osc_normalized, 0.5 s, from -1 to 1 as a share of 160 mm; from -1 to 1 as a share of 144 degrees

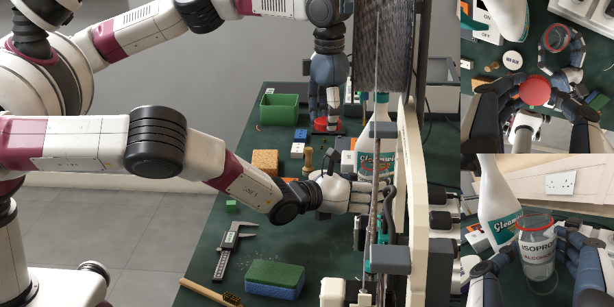R 865 101 825, 76 64 -14, 64 -76 0, 56, tips 0 -38 145, 23 35 146, 0 36 147, -23 36 146. L 776 122 956, 0 0 -100, 25 -97 0, 46, tips 0 29 144, 23 -26 145, 0 -35 146, -23 -26 146. Camera 834 -1241 1496, -17 90 -41, 98 17 -4

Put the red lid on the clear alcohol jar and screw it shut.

[-0.240, -0.037, 0.050, 0.000, 0.000, 0.000, 0.34, 0.000, 0.000, 0.000, 0.000, 0.000, 0.000, 0.000, 0.000, 0.000, 0.000, 0.000, 0.000, 0.021, -0.072, -0.059, 0.000, 0.000, 0.000, 0.50, 0.000, 0.000, 0.000, 0.000, 0.000, 0.000, 0.000, 0.000, 0.000, 0.000, 0.000, 0.000]
